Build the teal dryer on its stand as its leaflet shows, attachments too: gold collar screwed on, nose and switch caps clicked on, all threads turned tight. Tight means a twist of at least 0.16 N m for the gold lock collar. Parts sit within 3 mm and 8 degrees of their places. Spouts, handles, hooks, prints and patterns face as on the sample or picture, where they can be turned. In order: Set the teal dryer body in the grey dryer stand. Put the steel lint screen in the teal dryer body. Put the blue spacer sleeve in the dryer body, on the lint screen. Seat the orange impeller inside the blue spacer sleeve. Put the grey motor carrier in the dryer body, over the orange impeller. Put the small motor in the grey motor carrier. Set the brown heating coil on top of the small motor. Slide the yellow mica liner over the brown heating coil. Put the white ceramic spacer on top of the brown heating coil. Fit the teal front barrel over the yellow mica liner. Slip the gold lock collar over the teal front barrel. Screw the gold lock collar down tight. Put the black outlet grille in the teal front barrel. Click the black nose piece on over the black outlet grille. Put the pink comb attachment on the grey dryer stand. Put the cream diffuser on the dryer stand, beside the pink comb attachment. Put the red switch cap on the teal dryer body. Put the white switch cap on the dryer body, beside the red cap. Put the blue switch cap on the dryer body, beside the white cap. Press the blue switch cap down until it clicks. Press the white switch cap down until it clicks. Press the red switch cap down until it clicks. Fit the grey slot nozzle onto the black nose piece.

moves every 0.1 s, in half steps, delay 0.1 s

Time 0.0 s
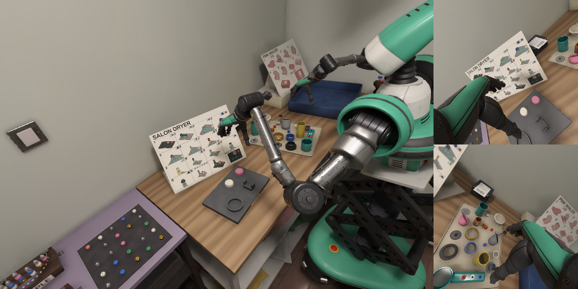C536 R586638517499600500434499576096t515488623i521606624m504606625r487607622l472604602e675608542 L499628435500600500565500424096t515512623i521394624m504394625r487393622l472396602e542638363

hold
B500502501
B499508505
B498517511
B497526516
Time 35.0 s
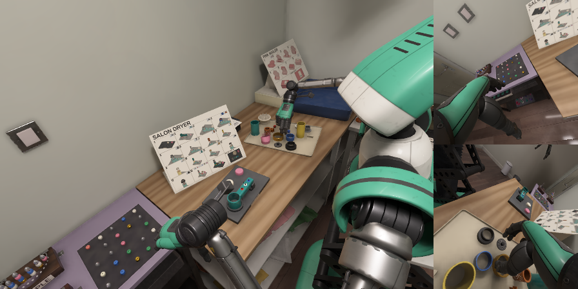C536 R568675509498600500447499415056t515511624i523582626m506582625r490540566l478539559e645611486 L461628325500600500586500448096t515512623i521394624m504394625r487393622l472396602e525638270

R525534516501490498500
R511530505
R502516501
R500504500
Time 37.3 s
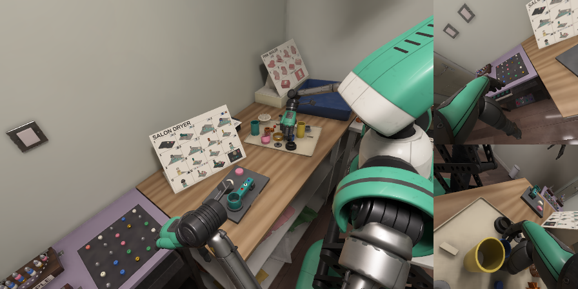C536 R572689512499600500453500412044t515517624i523576626m506575625r490540566l478539559e642615486 L461628325500600500586500448096t515512623i521394624m504394625r487393622l472396602e525638270

Rt500501500i500499500m500499500
Rt500506499i500498499m500498499r500500499l501500499
Rt501511499i500497499m500496499r500500497l501500497
Rt501510499
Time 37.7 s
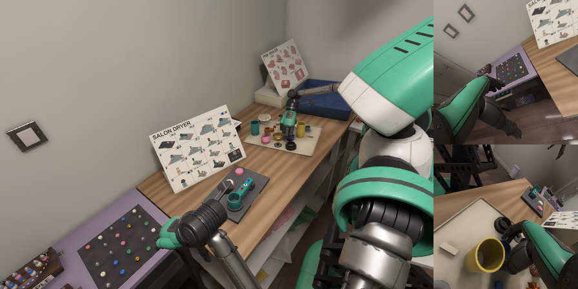C536 R572689512499600500453500412042t515517624i524574625m506574625r490540566l479539559e642615486 L461628325500600500586500448096t515512623i521394624m504394625r487393622l472396602e525638270

Ri499495499m500495499r500500497
Rr500500497l501501498
Rl501501498
R500496500r500500497l500500498
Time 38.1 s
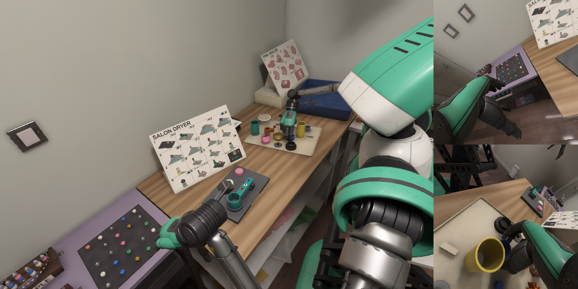C536 R572689512499600500453500412041t515518624i523573625m506574625r490540562l479540556e642615486 L461628325500600500586500448096t515512623i521394624m504394625r487393622l472396602e525638270

R500486500r500500497l500500498
R499474498500502500500
R487462488500504500500r500501497l500501498
R472454473500508500500
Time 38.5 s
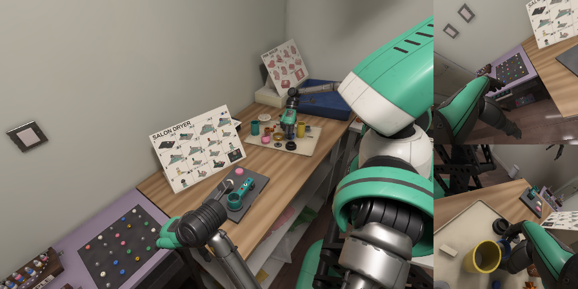C536 R571684511499600500452499413041t515518624i523573625m506573625r490540559l479540553e643614486 L461628325500600500586500448096t515512623i521394624m504394625r487393622l472396602e525638270

R453454455501516498500
R435462439500524500500r500501499l500501499
R423468429500528500500
R421476427500528500500e489490503
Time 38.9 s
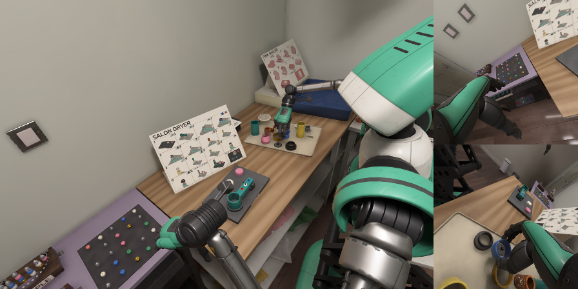C536 R558675499500600500438500421041t515518624i523573625m506573625r490541557l478542552e644612486 L461628325500600500586500448096t515512623i521394624m504394625r487393622l472396602e525638270

R420482426499528502500t500509499i500496500r499501499
R420484426499530502500
R423488423499530502500
R423486421499528502500
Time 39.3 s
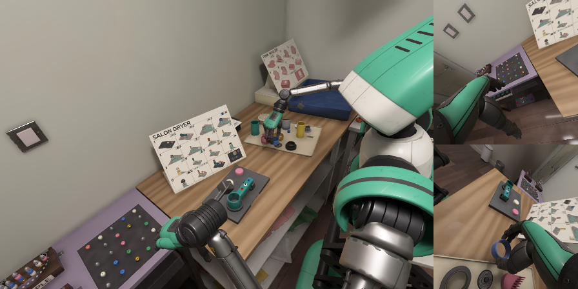C536 R543672485500600500425500434041t515518624i524573626m506574625r490542556l478542551e641611487 L461628325500600500586500448096t515512623i521394624m504394625r487393622l472396602e525638270

R426486420500528500500
R428486418500530500500e450490506
R429486415499530502500e444486505
R432486413499528502500e439488501
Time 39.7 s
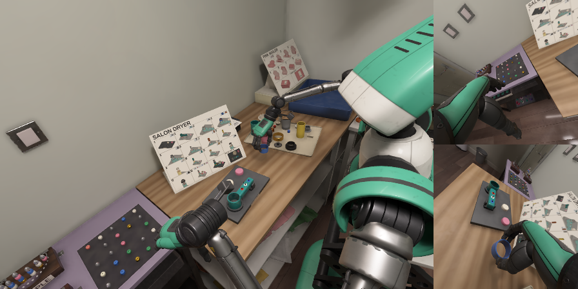C536 R525669465500600500411500454041t515518624i524573626m506574625r490542556l478542551e628610488 L461628325500600500586500448096t515512623i521394624m504394625r487393622l472396602e525638270

R436486412500528500500e430488498
R439486411500530500500
R441488410500530500500
R442484408499530502500
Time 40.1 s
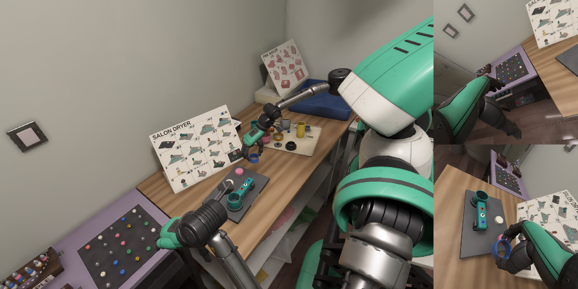C536 R513667449500600500404501471041t515518624i524573626m506574625r490542556l478542551e616608488 L461628325500600500586500448096t515512623i521394624m504394625r487393622l472396602e525638270

R445486405499530502500
R447486403499530502500e404488464
R447490403499530502500e405488455
R447494405500530500500e402494444
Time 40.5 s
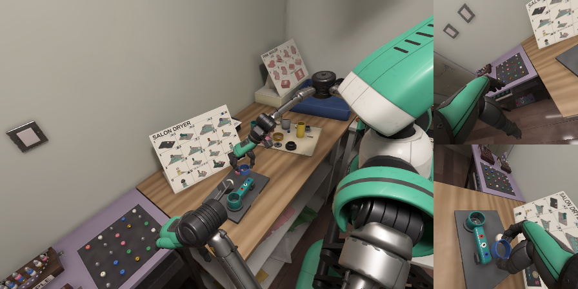C536 R501664428500600500400500493041t515518624i524573626m506574625r490542556l478542551e596607482 L461628325500600500586500448096t515512623i521394624m504394625r487393622l472396602e525638270

R449502406500528500500e405502434
R451508411500526500500e413506428
R463518429499518502500e436510440
R476528453499510502500
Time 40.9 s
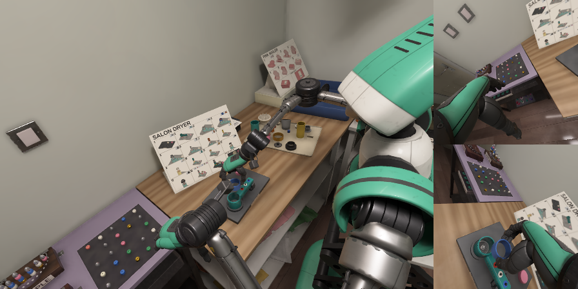C536 R490665408500600500401500513041t515518624i524573626m506574625r490542556l478542551e576606469 L461628325500600500586500448096t515512623i521394624m504394625r487393622l472396602e525638270

R488530478
R498528493500502500500
R500516500
hold
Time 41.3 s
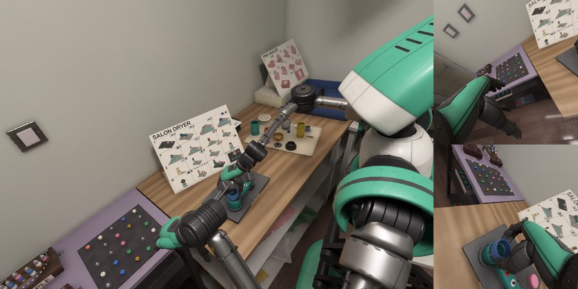C536 R487671404500600500401500516041t515518624i524573626m506574625r490542556l478542551e570610462 L461628325500600500586500448096t515512623i521394624m504394625r487393622l472396602e525638270

hold
hold
R502502501
R504504501
R504506499
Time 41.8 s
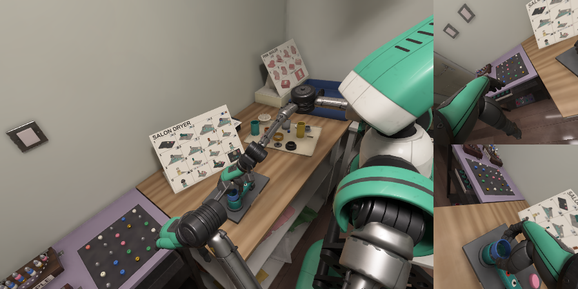C536 R487672404500600500401500516041t515518624i524573626m506574625r490542556l478542551e570610462 L461628325500600500586500448096t515512623i521394624m504394625r487393622l472396602e525638270

R502508499
R502508501
R500508500
R500508500t502509499m500496499r500501500
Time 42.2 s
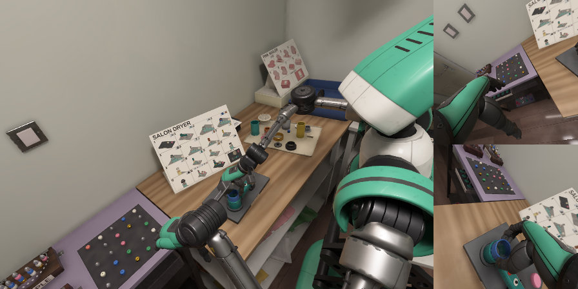C536 R488673404500600500401500516041t515518624i524573626m506574625r490542556l478542551e570611463 L461628325500600500586500448096t515512623i521394624m504394625r487393622l472396602e525638270

R500508500
R502506501
hold
R500500500
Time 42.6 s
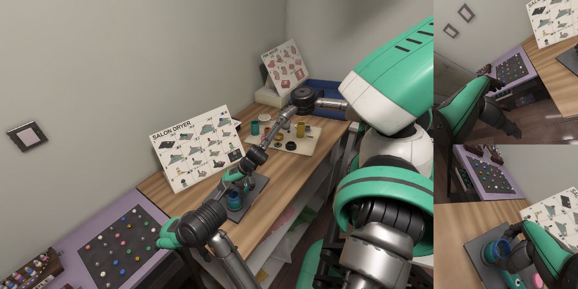C536 R488675404500600500401500516041t516518624i524573626m506574625r490543556l478542551e570612462 L461628325500600500586500448096t515512623i521394624m504394625r487393622l472396602e525638270

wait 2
R500500500t500505500i500498500m500498500
R500502500t499500500i500499500m500499500
Rt500499500i500501500m500501500
Rt500498500i500502500m500502500
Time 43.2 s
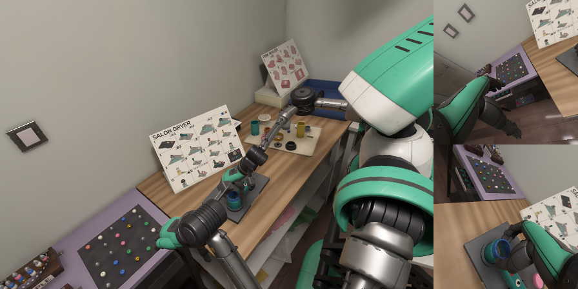C536 R488675404500600500401500516042t516517625i524574626m506574626r490543556l478542551e570612462 L461628325500600500586500448096t515512623i521394624m504394625r487393622l472396602e525638270

R502496501t500498500i500503500m500503500
R502492501t500497500i500503500m500503500
R500484500t500495500i500507500m500507500r500499502l501498502
R500478500t500496500r500498506l500499503
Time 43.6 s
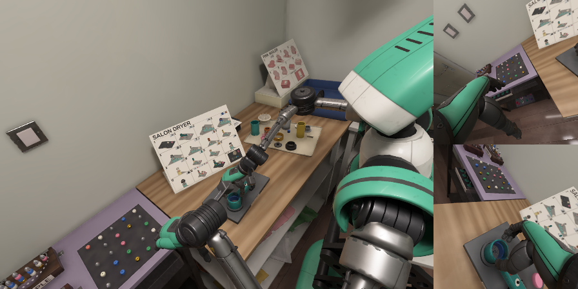C536 R488674404500600500401500516050t516513625i524578626m506578626r490543557l478541552e570612463 L461628325500600500586500448096t515512623i521394624m504394625r487393622l472396602e525638270

R500478500r500499505l501498506
R500480500t499500500r500499503
Rr500500502l500500503
R500494500r500500502l500500502
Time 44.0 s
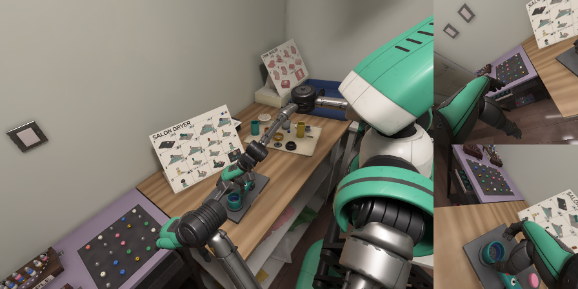C536 R488670404500600500401500516056t515511625i524582626m506583626r490541562l479539557e570610463 L461628325500600500586500448096t515512623i521394624m504394625r487393622l472396602e525638270

Rr500500502l500500502
Rr500500502
Rr500500502
Rt500497500i499503500m499495498
Rt500490501i496511501m498481489r500499501
Rt500482500i494519500m499468472r500499501
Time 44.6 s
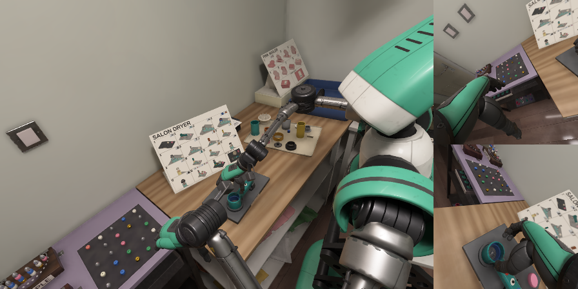C536 R488670404500600500401500516056t515510625i524584626m506580624r490541565l478539559e570610463 L461628325500600500586500448096t515512623i521394624m504394625r487393622l472396602e525638270

Rt500480498i494519497m500467460
Rt500486497i494512497m503480461
hold
Rm500499490
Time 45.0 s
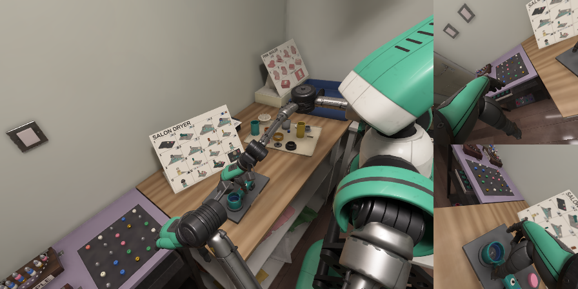C536 R488670404500600500401500516068t515491624i517604624m506545585r490540566l478539559e570610463 L461628325500600500586500448096t515512623i521394624m504394625r487393622l472396602e525638270

Rm500500497
hold
hold
R507498512t500510502i500496502e507490510
R514494529500502500500t500516502i500491502
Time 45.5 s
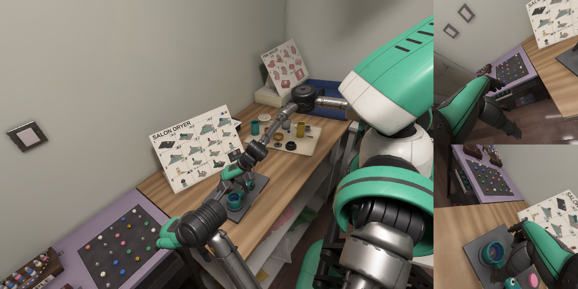C536 R488670405500600500401500516070t515490623i515605624m506543575r490540566l478539559e571609464 L461628325500600500586500448096t515512623i521394624m504394625r487393622l472396602e525638270

R525494555500506500500t500517501i500488501
R536492577500506500500t500512500i500490500
R544494592500506500500t500511500e569492558
R547496597500508500500t500508500i500493499e575490556
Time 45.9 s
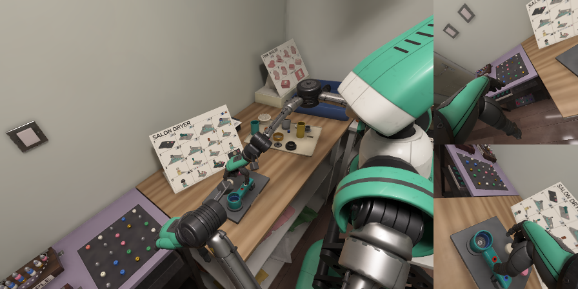C536 R494669417499600500402499520046t515507624i515591626m506543574r490540566l478539559e578608471 L461628325500600501586500448096t515512623i521394624m504394625r487393622l472396602e525638270

R547496597501508498500t500508500i500489500e579494550
R546496599501508498500i500488500e581496545
R546496599500508500500i500495500e581496536
R548498600500508500500t500498500e585498531
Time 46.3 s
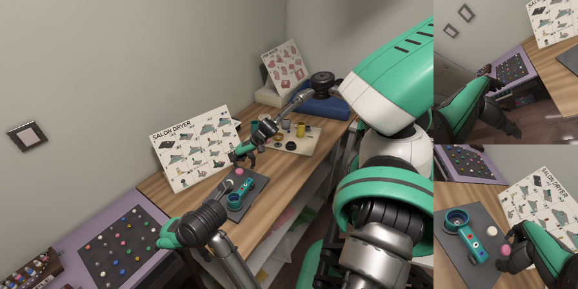C536 R504668439499600500403499526031t515515624i515580625m506543574r490540566l478539559e595607482 L461628325500600501586500448096t515512623i521394624m504394625r487393622l472396602e525638270

R548496600500508500500t500503500i500496500m500500498r500500499l501500499e584498525
R546498599501510498500t501500500i500497500m499500500r500500501l501500500e580500519
R546496599501510498500t500502500m500500499r500501500e578500512
R546496599500508500500m500500501r500500501e577500508
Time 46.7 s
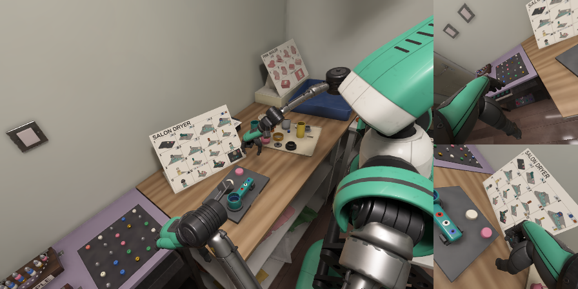C536 R514667460500600500405500532029t515516624i515577625m506543574r490540566l479539559e614607487 L461628325500600501586500448096t515512623i521394624m504394625r487393622l472396602e525638270

R546496599500508500500e572500504
R546498599501508498500e566504501
R546496599500508500500e559502497
R547496597500508500500
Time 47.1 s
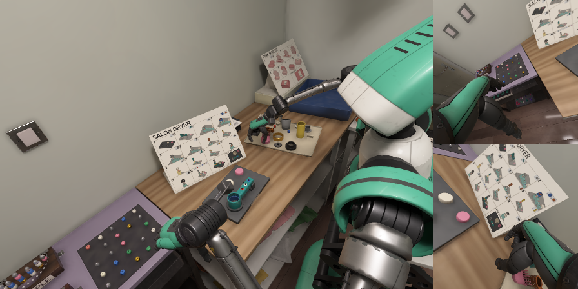C536 R524666482500600500407500538029t515516624i515577625m506543574r490540566l479539559e630607488 L461628325500600501586500448096t515512623i521394624m504394625r487393622l472396602e525638270

R548498598500508500500
R546496599502508501500
R546498599500510500500
R546500599500510500500
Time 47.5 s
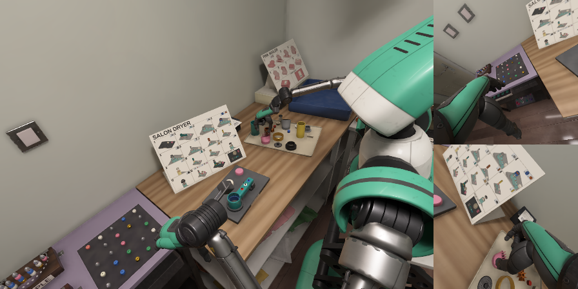C536 R535666503499600500410499543029t515516624i515577625m506543574r490540566l479539559e641608487 L461628325500600501586500448096t515512623i521394624m504394625r487393622l472396602e525638270

R546506599500508500500
R545512596500508500500
R544524592502508499500
R540538585502508499500
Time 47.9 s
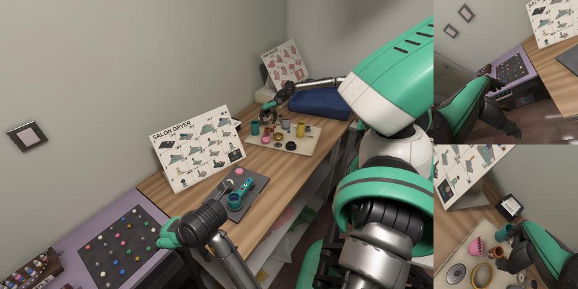C536 R545668525499600499413500549029t515516624i515577625m506543574r490540566l479539559e646609486 L461628325500600500586500448096t515512623i521394624m504394625r487393622l472396602e525638270

R529550563500506500500e491504502
R518556539500504500500e489502503
R509548519502502501500
R503536505
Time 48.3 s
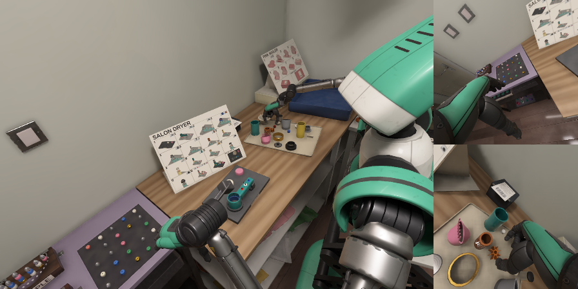C536 R551680537499600500415500552029t515516624i515577625m506543574r490540566l479539559e644610486 L461628325501600500586500448096t515512623i521394624m504394625r487393622l472396602e525638270

R500516500
hold
hold
hold
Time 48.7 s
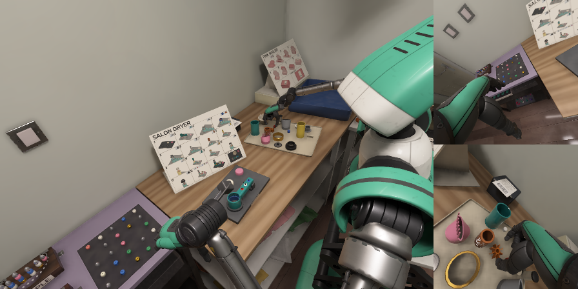C536 R551682537499600500415499552029t515516624i515577625m506543574r490540566l479539559e643611486 L461628325500600500586500448096t515512623i521394624m504394625r487393622l472396602e525638270

R500508500
R500516500
R501522498
R502522499500502500500
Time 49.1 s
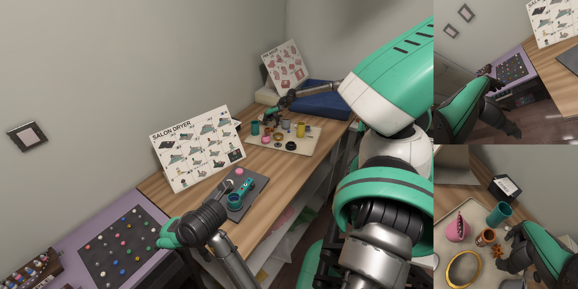C536 R550685537499600500415499552029t515516624i515577625m506543574r490540566l479539559e643611486 L461628325500600500586500448096t515512623i521394624m504394625r487393622l472396602e525638270

R500520500
R500516500
hold
hold
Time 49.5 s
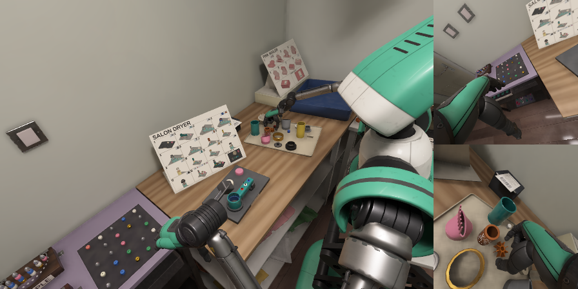C536 R551689537499600500415499553029t515516624i515577625m506543574r490540566l479539559e642612487 L461628325500600500586500448096t515512623i521394624m504394625r487393622l472396602e525638270

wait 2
R500502500t500503500i500497500
Rt500505500i500495500
R500502500i500495500
Rt500501500i500498500
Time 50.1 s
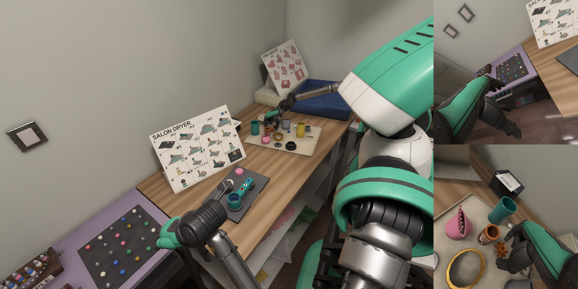C536 R551689537499600500415499553024t515519624i515574625m506543574r490540566l479539559e642612487 L461628325500600500586500448096t515512623i521394624m504394625r487393622l472396602e525638270

R500500500t500504499i500496499m500500498r500500498l500500499
Rt500501500i500499500m500501500r500500499l500499500
Rt500504499i500496499m500500499r500500498l500500499
Rm500500498r500501498l500500498
Ri500495500m500500497r500500497
Rm500500497l500500498
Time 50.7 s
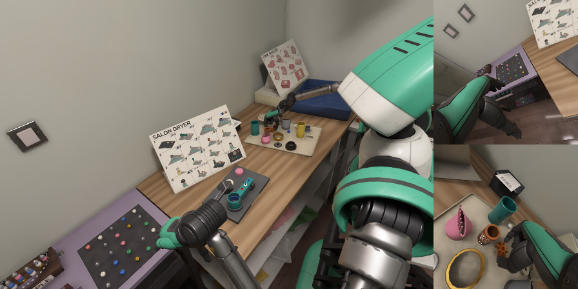C536 R551689537499600500415499553021t515521624i515571625m506544572r490540564l479539558e642612487 L461628325500600500586500448096t515512623i521394624m504394625r487393622l472396602e525638270

R500498500m500500497r500501498l500501498
R500486500t501504500i501495499r500501498
R501470498i501496499
R496450493t500504500
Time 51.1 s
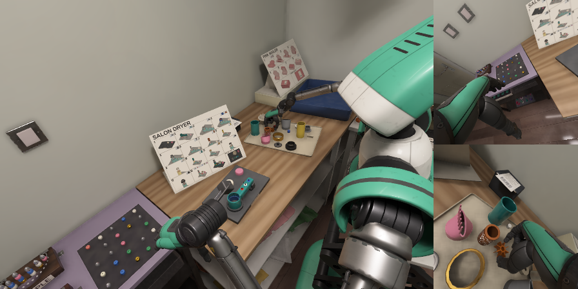C536 R551688537499600500415499553021t515521624i515571626m506544569r490541562l478540556e642612487 L461628325500600500586500448096t515512623i521394624m504394625r487393622l472396602e525638270

R492434483t500504500i500498500
R483428459
R471432437i500497499
R463446420500502500500t500503499i500497499m500500501r500500501
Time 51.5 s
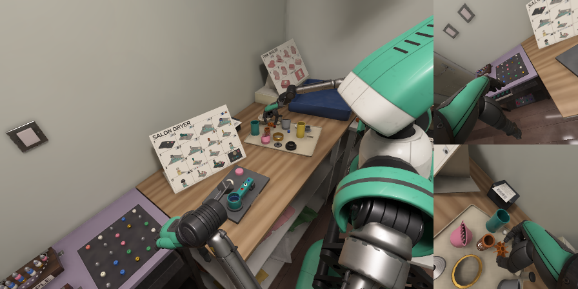C536 R548674531499600500415499553021t515522625i515571626m506544569r490541561l478540555e646609486 L461628325500600500586500448096t515512623i521394624m504394625r487393622l472396602e525638270

R458462408t500502499l501499501
R455474404498502499500i500498500m500500502e482488505
R454484401498502499500t500504500i501496500m500500501
R454490401
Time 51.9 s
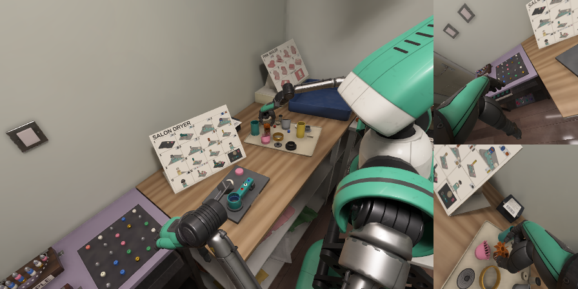C536 R540666514499600500416499554021t515521624i515571625m506544570r490541562l479540556e644608486 L461628325500600500586500448096t515512623i521394624m504394625r487393622l472396602e525638270

R453496399m500500499r500500499
R453494399500502500500l500501499
R455494399i500497499
R455496399498502499500i500499499l500501500e436490504
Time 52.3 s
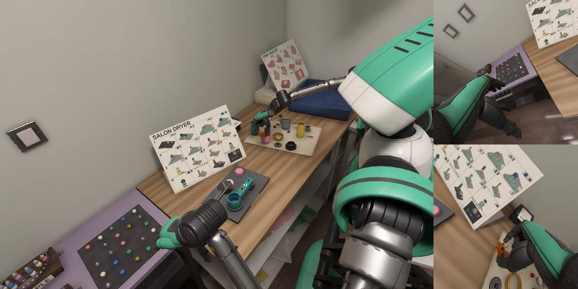C536 R528664489499600501417499556017t515524624i516568625m506544569r490541561l479540556e632607488 L461628325500600500586500448096t515512623i521394624m504394625r487393622l472396602e525638270

R453494399498502499500t500498500i499503500m500500505r500499505l500499504e425486501
R455494404500502500500e423490498
R474500438m500499503
R489498480m500500502
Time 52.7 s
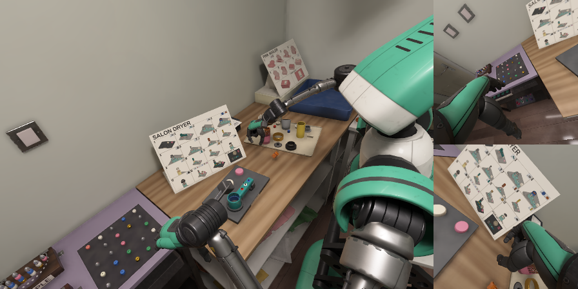C536 R520664470499600500418499557018t515523624i515570625m506543573r490540565l479539558e620605488 L461628325500600500586500448096t515512623i521394624m504394625r487393622l472396602e525638270

hold
hold
hold
hold
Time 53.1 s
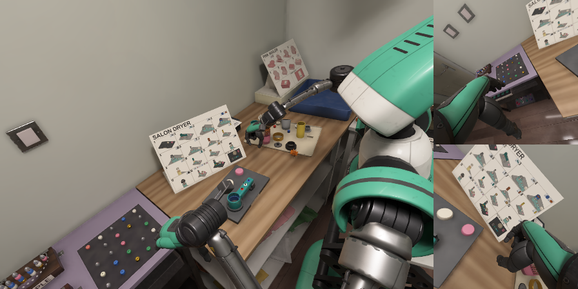C536 R518664468499600500418499557019t515523624i515571625m507543574r490540566l479539559e618605488 L461628325500600500586500448096t515512623i521394624m504394625r487393622l472396602e525638270

hold
hold
hold
hold
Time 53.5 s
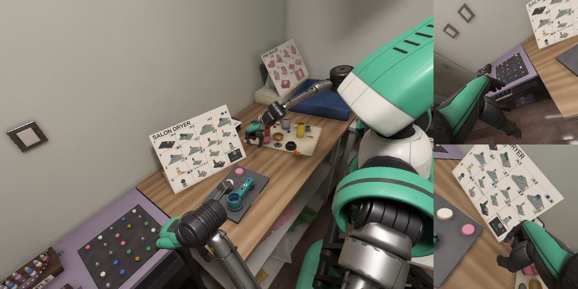C536 R518664468499600500418499557019t515523624i515571625m507543575r490540566l479539559e618605488 L461628325500600500586500448096t515512623i521394624m504394625r487393622l472396602e524638270

hold
hold
hold
hold
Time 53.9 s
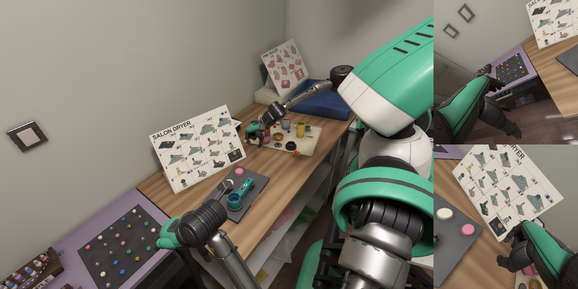C536 R518664468499600500418499557019t515523624i515571625m507543575r490540566l479539559e618605488 L461628325500600500586500448096t515512623i521394624m504394625r487393622l472396602e524638270

R506498500500496500500t500495500i500505500
R514496502500490500500t500494500i500506500
R526496503500480500500
R536500504500472500500t500497500
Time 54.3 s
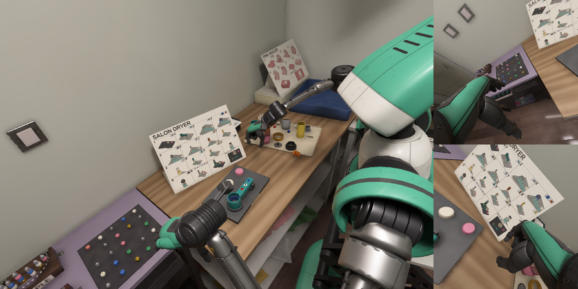C536 R520663468499600500415499552026t515518624i515576625m506543575r490540566l479539559e622606488 L461628325500600500586500448096t515512623i521394624m504394625r487393622l472396602e524638270

R544504507500468500500
R548506508500466500500
R550506508500464500500
R550506508498464499500
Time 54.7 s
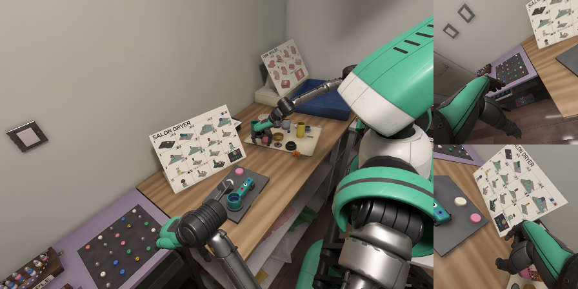C536 R530664470500600501405499530028t515517624i515577625m506543575r490540566l479539559e637607488 L461628325500600500586500448096t515512623i521394624m504394625r487393622l472396602e525638270

R550506506498464499500
R550506508500464500500
R550506508500464500500
R548508508500464500500
